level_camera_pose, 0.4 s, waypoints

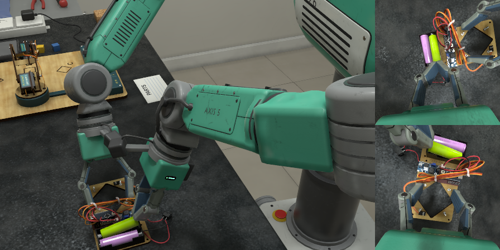R -147 595 585, 16 87 -47, -94 -1 -34, 65. L -84 567 523, -40 91 -14, -34 0 94, 0. Base. Camera 1371, 0 59 81, 100 0 0
R463649396516587453406499466065 L479642381460591486466500594000 B500500500

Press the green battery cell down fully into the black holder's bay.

R464652396517587453406501466063 L477644380460591486466500594000
